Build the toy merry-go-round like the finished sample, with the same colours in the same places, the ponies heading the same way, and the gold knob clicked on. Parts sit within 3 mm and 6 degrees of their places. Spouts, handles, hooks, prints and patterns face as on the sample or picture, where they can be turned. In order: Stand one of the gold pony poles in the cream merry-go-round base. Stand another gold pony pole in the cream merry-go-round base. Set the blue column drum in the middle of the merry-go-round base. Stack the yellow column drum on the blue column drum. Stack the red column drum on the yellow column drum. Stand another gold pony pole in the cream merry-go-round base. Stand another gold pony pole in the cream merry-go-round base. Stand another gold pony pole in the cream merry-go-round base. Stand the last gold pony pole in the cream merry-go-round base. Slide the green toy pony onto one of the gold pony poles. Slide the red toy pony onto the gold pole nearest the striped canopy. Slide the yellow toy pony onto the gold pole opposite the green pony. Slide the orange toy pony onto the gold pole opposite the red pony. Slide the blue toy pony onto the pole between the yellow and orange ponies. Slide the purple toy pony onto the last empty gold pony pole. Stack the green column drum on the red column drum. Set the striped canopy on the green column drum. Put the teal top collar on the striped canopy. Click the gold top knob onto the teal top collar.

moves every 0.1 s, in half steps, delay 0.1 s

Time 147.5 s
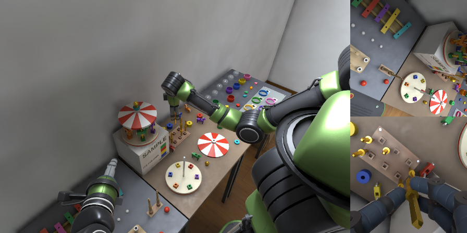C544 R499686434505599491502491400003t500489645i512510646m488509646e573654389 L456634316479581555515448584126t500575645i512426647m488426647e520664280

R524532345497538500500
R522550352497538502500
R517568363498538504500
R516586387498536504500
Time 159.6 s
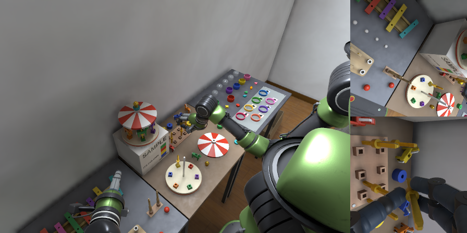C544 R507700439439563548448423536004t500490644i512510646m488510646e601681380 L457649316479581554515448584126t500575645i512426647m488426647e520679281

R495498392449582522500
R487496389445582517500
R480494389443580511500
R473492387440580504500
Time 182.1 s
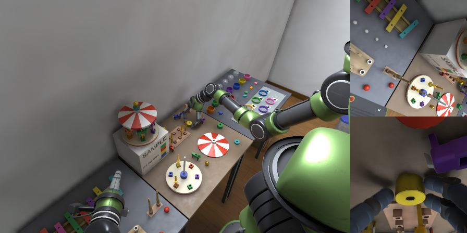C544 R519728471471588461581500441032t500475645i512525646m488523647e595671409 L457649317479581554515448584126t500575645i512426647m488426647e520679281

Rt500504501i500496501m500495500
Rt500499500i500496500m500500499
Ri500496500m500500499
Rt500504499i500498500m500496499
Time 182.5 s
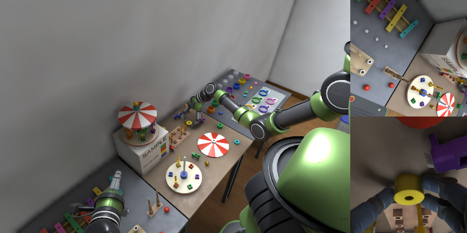C544 R519728471471588461581500441027t500477646i512522647m488521647e595671409 L457649317479581555515448584126t500575645i512426647m488426647e520679281

Rt500510497i500496498m500492498
Rt500515495i500493497m500489497
Rt500515495i500491497m500488496
Rt500511497i500492498m500490497
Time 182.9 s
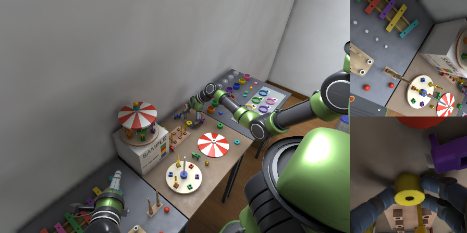C544 R519728471471588461581500441024t500479645i512521646m488520647e595671409 L457649317479581554515448584126t500575645i512426647m488426647e520679281

Rt500509497i500493498
Rt500508498m500491498
Ri500493499
hold
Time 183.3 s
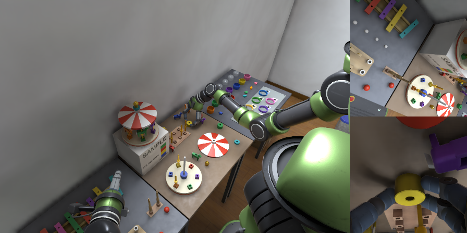C544 R519728471471588461581500441024t500479645i512521646m488520647e595671409 L457649317479581554515448584126t500575645i512426647m488426647e520679281

hold
R504488499500496500500t500511497i500492498m500490497
R506474495500488500500t500512496m500489496
R522452483500472500500t500511497m500490497
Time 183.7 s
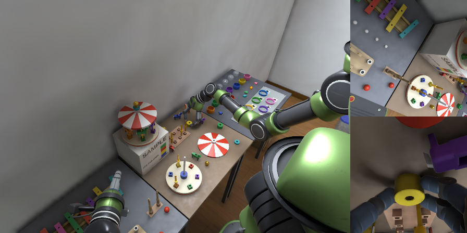C544 R519727470472588461582500442024t500479645i512521646m488519647e595671409 L457649317479581554515448584126t500575645i512426647m488426647e520679281

R539434465500456500500t500509497i500494498m500491497
R551418435500444500500
R553408408500440500500t500510497i500493498m500490497
R539406384500442500500t500511496i500492497m500489496
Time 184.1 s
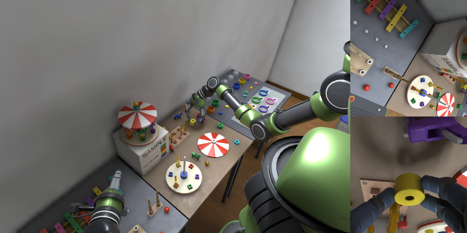C544 R525716462483588456594500465024t500479645i512521646m488519647e597672408 L457649317479581554515448584126t500575645i512426647m488426647e520679281

R523410366499446498500t500513496i500491497m500488496
R502416356499452498500
R488422350497456500500
R475428347497460500500
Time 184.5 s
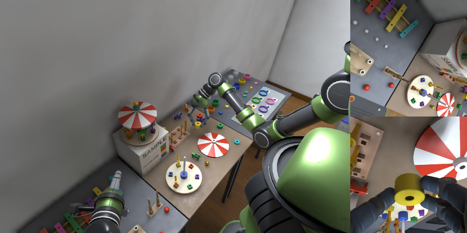C544 R527702441496588453600500491024t500479645i512521646m488519647e597676399 L457649317479581554515448584126t500575645i512426647m488426647e520679281

R467434346497464500500
R460438347499466498500
R454440346499468498500
R450444347499468498500
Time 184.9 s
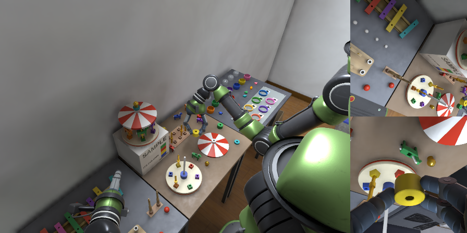C544 R522693421504588453600500508024t500479645i512521646m488519647e596677394 L457649317479581554515448584126t500575645i512426647m488426647e520679281

R446446349498466501500
R447452354498466501500
R450460364498464501500
R460474389498466501500
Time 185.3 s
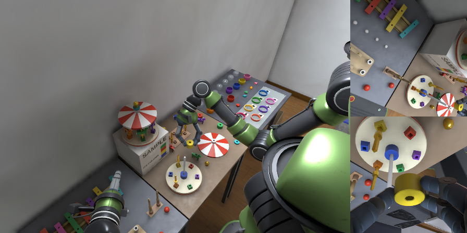C544 R514685397513588455596499526024t500479645i512521646m488519647e590677388 L456649316479581554515448584126t500575645i512426647m488426647e520679281

R470486419498468501500
R484494454498478501500t500510497i500493498m500490496
Rt500508498i500494499m500491497
R499498493
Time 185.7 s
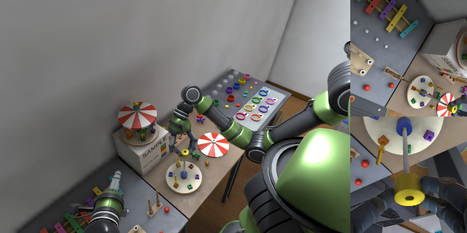C544 R509683385520588457591500541024t500479645i512521646m488519647e584675385 L456649316479581555515448584126t500575645i512426647m488426647e520679281

hold
Rt500509497
hold
hold
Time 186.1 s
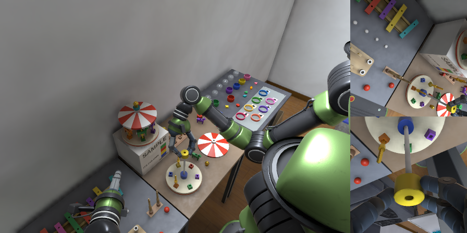C544 R509683384520588457591500542024t500479646i512521647m488519647e583675385 L456649316479581555515448584126t500575645i512426647m488426647e520679281

R504502499504500502500
R504504499507500502500
R506504498509500505500
R504506499509502505500
R504510499
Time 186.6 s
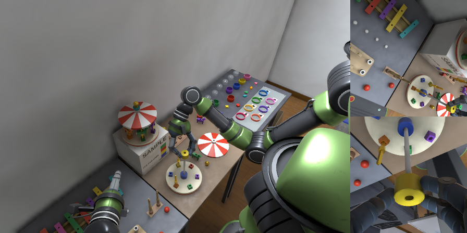C544 R509684384519589460591500542024t500479645i512521647m488519647e584675384 L456649316479581555515448584126t500575645i512426647m488426647e520679281

R503516500
R503526500503500500500
R503536500
R504548499
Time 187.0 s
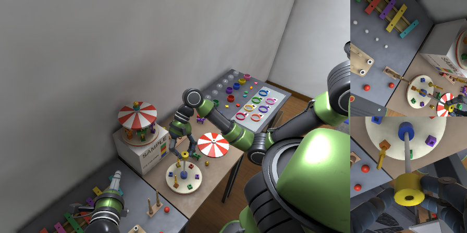C544 R509686384517591462591500542024t500479645i512521647m488519647e586676383 L456649316479581555515448584126t500575645i512426647m488426647e520679281

R503558500
R506564501
R504566502
R503566500
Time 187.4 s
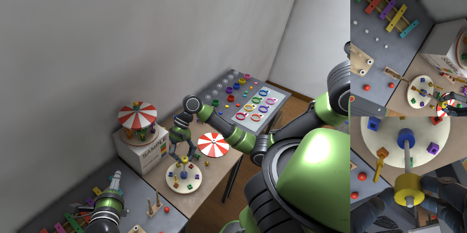C544 R509694384518591463591500542024t500479645i512521647m488519647e589677382 L456649316479581555515448584126t500575645i512426647m488426647e520679281

R503566500
R503568500
R503566500
R503564500
